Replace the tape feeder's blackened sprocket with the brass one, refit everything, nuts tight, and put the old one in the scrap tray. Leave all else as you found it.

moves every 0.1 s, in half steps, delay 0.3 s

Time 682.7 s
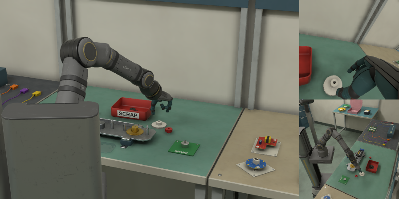C523 R509695675486594531592500540029t513511605i513568605m505536562e449614596

hold
hold
hold
hold
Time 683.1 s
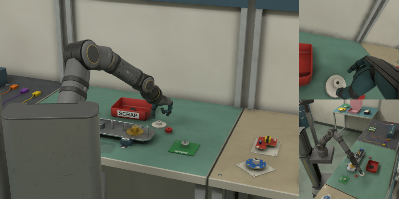C523 R509697676486594532592500540029t513511605i513568605m505536562e449615597

R498510504t500504500i500495500
R496522507t500505500
R496532512t500505500i500495500
R495534513t500505500i500495500
R496532512t500504500i500495500
R496526507t500505500i500496500
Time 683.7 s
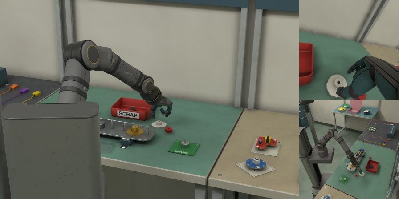C523 R509699677486594532592500540024t513514605i513564605m505536562e449616598

R497516505t500505500i500496500
R498508504t500505500i500496500
Rt500505499i500496500
Rt499505499i500496500
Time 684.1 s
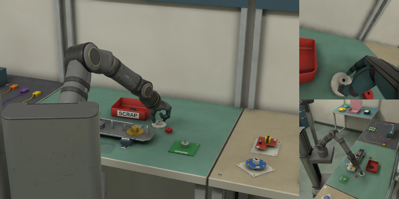C523 R508704678486594532592500540016t513519605i513559605m506536562e450618600

Rt499502500i500495500
Rt500502499i500497499
Rt501507498i501493498m500500498
Rt502511497i502491497m500500497
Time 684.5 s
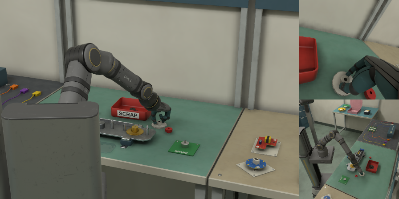C523 R508705679486594532592500540010t513524604i513556606m506536562e450618600

R500496500
R500476500t501511497i501490497m500500497
R496452495500498500500
R483424486m500500497
